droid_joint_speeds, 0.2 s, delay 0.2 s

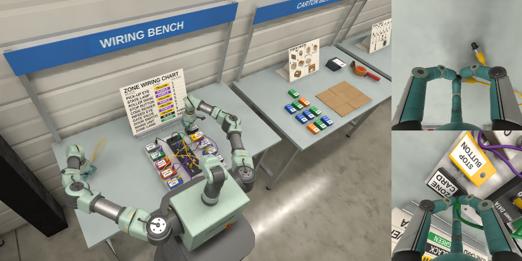R joints 81 34 -80 64 -136 113 67, 613 -293 69, -2 -1 -100, -25 97 -1, 8, tips 0 -11 146, 11 6 146, -12 7 145. L joints 92 41 -111 59 -104 88 19, 606 386 37, 0 0 -100, 88 47 0, 11, tips 0 15 132, 9 -5 130, -13 -8 132. Torso joints 373. Base. Camera -242 334 1332, 49 -40 -77, -54 -84 9

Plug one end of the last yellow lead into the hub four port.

[0.05, 0.02, -0.01, 0.04, 0.01, 0.05, 0.00, 1.00, 0.000, 0.000, 0.000, 0.000, 0.000, 0.000, 0.000, 0.000, 0.000, 0.01, 0.01, 0.00, 0.03, 0.00, 0.00, 0.01, 1.00, 0.000, 0.000, 0.000, 0.000, 0.000, 0.000, 0.000, 0.000, 0.000, 0.000, 0.000, 0.000, 0.00]
